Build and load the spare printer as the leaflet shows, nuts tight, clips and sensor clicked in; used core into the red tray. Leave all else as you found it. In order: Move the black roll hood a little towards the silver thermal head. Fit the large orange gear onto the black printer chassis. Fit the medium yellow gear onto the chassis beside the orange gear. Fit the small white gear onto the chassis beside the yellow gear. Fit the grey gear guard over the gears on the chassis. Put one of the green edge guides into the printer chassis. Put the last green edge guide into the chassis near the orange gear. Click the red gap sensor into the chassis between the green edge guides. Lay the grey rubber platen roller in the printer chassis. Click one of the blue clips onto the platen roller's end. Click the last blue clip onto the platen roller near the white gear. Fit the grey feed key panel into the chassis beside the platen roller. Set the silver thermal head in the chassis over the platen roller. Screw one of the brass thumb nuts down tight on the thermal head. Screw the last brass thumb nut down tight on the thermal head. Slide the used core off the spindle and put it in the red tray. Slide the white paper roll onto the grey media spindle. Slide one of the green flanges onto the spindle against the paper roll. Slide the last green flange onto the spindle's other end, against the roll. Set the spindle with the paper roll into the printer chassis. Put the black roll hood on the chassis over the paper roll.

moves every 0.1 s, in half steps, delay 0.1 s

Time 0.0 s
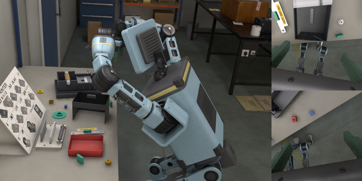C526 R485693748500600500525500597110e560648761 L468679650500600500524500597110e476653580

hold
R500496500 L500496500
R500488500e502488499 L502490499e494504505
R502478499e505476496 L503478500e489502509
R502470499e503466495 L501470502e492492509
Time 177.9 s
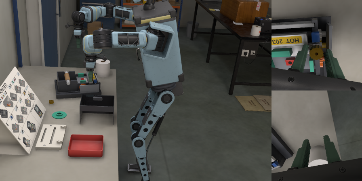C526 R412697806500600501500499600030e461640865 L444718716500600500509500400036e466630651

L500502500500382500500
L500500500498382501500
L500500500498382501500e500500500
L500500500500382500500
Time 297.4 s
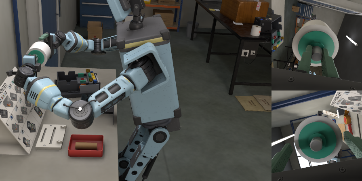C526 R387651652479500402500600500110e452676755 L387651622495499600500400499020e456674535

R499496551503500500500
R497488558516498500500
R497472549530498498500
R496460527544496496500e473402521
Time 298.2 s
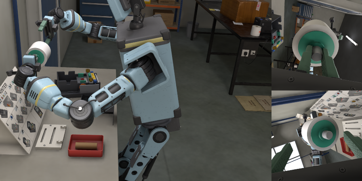C526 R385640664485545412502589545110e447652759 L387651622495499600500400499020e456674535

R502468480556492495500
R504474471556492495500 L502494499
R504478462556492497500
R507490452556494497500
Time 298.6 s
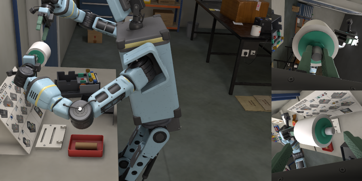C526 R385633659492577437502563577110e437632745 L387651622495499600500400499020e456674535

R507498444554494496500
R508502438554492496500
R507504434554492496500
R506502437551494496500
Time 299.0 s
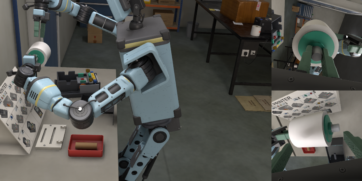C526 R386633647497596473498527596110e432616720 L387651622495499600500400499020e456674535

R507500447544494496500
R505500469526496499500
hold
R498500504500500500500
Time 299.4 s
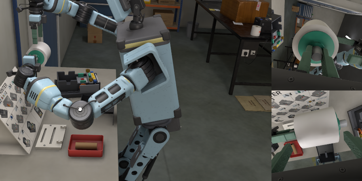C526 R387633638500600499495501600110e435608691 L387651621495499600500400499020e456674535

hold
hold
hold
hold
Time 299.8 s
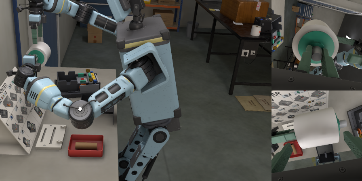C526 R387633638500600499495501600110e435608691 L387651622495499600500400499020e456674535

R500512503500502500500e498498507
R497522503503502500500e499502508
R498524501e498502510
R500524500e496502511
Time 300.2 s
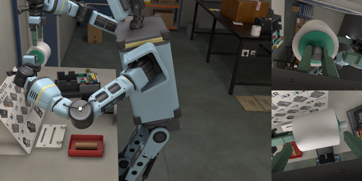C526 R387636638500600500496500600110e435608692 L387651622495499600500400499020e456674535

R501522502
R501520502
R500514500
hold
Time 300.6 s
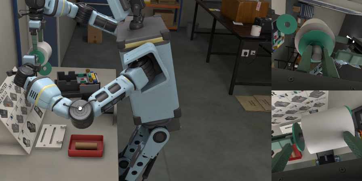C526 R387641639500600500496500600110e434609694 L387651622495500600500400500021e456674535

hold
hold
R503502500
R502502499499502498460
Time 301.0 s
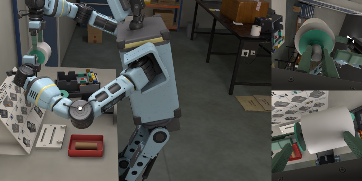C526 R387641638500600501496499600110e434610694 L387651622495500600500400500021e456674535

R502502499499502498460
R502500499498500501460
R502500499498500501460
R502500499497500500460
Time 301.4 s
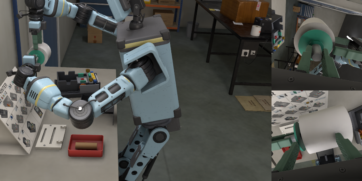C526 R387641639500600501496499600071e434610695 L387651621495500600500400500021e456674535

R500502497499500498460
R500500500500500500460
R501500502500500500465
hold
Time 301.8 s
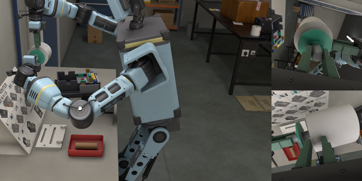C526 R387641638500600500496500600014e434610694 L387651622495500600500400500022e456674535

hold
hold
hold
R500486521
R498474547
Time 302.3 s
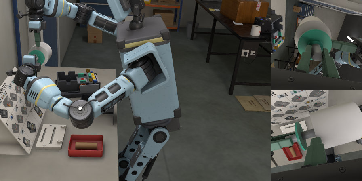C526 R387641638501600500496500600000e434610695 L387651622495500600500400500022e456674535

R497478571e503480566
R496494585e505482583
R495502593
R496506590e508498583
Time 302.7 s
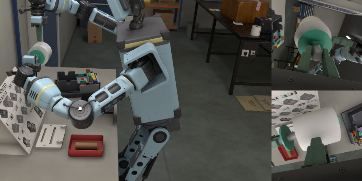C526 R386638652500600500496500600000e434607708 L387651622495500600500400500022e456674535

R497518571e510496567
R498532547e507506552
R500548521e499518533
R501546502e496520517
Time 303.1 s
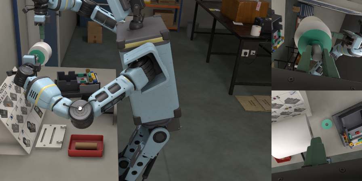C526 R385642668500600500496500600000e436607723 L387651622495500600500400500022e456674535

R501528486
R502510477
R502498472
R502496472
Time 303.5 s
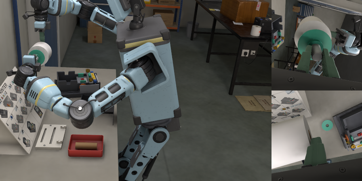C526 R385649666501600500496500600000e435610723 L387651622495500600500400500022e456674535

R502496472
R502496472
R502496472
R504498471
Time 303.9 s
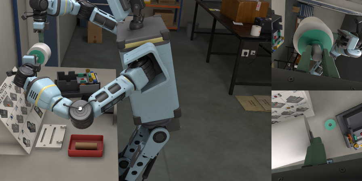C526 R385648661501600500496500600000e434610718 L387651622495499600500400499022e456674535

R504498473
R502498475
R501498483
hold
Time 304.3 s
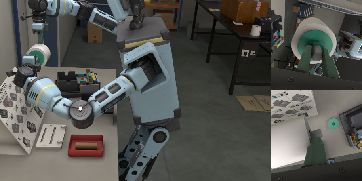C526 R386648655501600500496500600000e433610713 L387651621495499600500400499022e456674535

hold
hold
R500500531
R498500562e509500560
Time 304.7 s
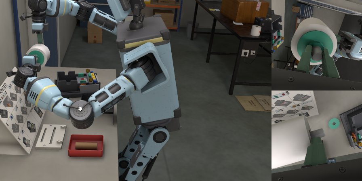C526 R386648656501600500496500600000e433610715 L387651621495499600500400499022e456674535

R497500579e512496566
R497500574
R499498545
hold
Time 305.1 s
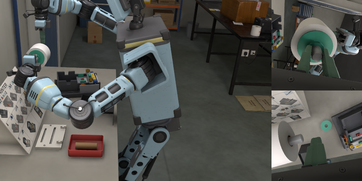C526 R385648670500600500496500600000e435609725 L387651622495499600500400499022e456674535

hold
hold
R508526522
R515552545500502500500
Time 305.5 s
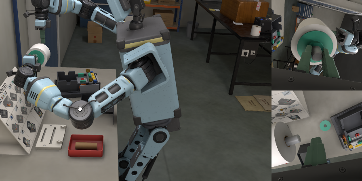C526 R385648671500600500496500600000e435610726 L387651622495499600500400499022e456674535

R518570564500504500500
R520576570
R523582573500504500500e525538579
R524584571e530536575
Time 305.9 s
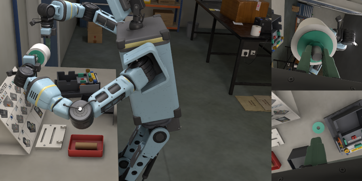C526 R389664685501600500498500600000e438617741 L387651622495499600500400499022e456674535

R523582573500504500500
R523584573
R521582571500504500500
R521580571
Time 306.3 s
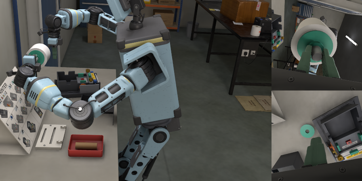C526 R394682700500600500501500600000e445626756 L387651622495499600500400499022e456674535

R520572564500502500500
R517558551500502500500e530520535
R509534529
hold
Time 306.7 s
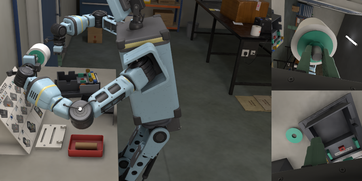C526 R398697713501600500503500600000e452633766 L387651622495499600500400499022e456674535

hold
hold
R505516485513480502540 L500494500510500499500
R510534468524458503540 L500492500516500500500
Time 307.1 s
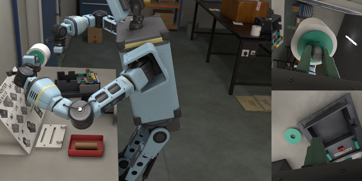C526 R398697713500600501501499600000e453633767 L387651622495498600500400498022e456674535

R515544456533444501540 L502494499517500501500
R514544451536440499540 L502492499515500503500
R515544450537438494540e445502423 L501494502511500501500
R515544453538440489540e447502414 L501494502
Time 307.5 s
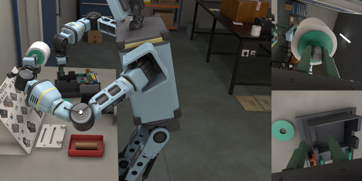C526 R401707703495597524460476589051e444634757 L387650622495490599501400490022e457678536

R515544453538440486536e449508407 L502494499506500500500
R515546450540442482500e454516400
R515546450541444478500e459524390
R514540449540448476500e468524388
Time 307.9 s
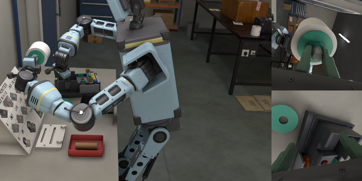C526 R404717693490587548424462552094e432637737 L387650622495490599500401490022e457678537

R517542452542450472500
R517542452542452469500
R515540450542454466500
R517540449543458464500
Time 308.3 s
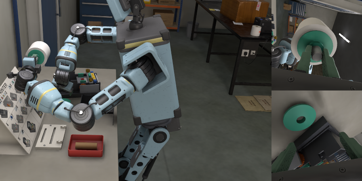C526 R407726682485571569404472508094e427644712 L387650622495490599500401490022e457678537

R517538452540464463500
R513532460535470467500
R508518475522482479500
hold
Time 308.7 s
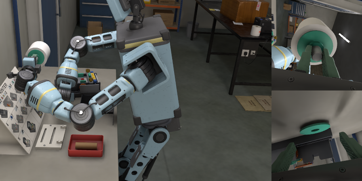C526 R410733673482554582402499479094e430655689 L387650622495490599500401490022e457678537

hold
hold
hold
L500496500
R499508511
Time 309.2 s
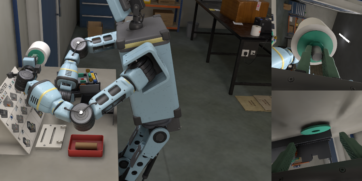C526 R410733672482553583402500478094e431656687 L387650622495490599500401490022e457678537

R496524529
R494530539501498502500
R494524536
R493520529e499502514
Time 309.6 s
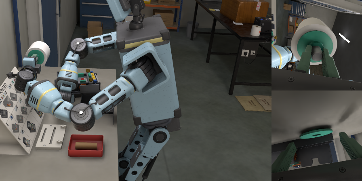C526 R410737677481553583402500478094e430658690 L387650622495490599500401490022e457678537

R494518526
R496512520
R501506510
hold
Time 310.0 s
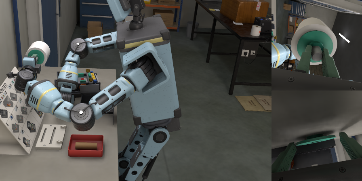C526 R408741683481553583403500477094e430659693 L387650622495490599500401490022e457678537

hold
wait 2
R500500500500500500483
hold
hold
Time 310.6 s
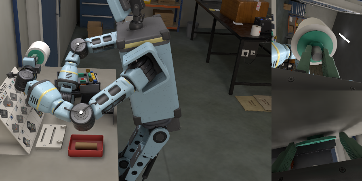C526 R408741683481553583403500477086e430659693 L387650622495490599500401490022e457678537

hold
R502486499497500503500
R500460497493502504500
R498450494482504510500
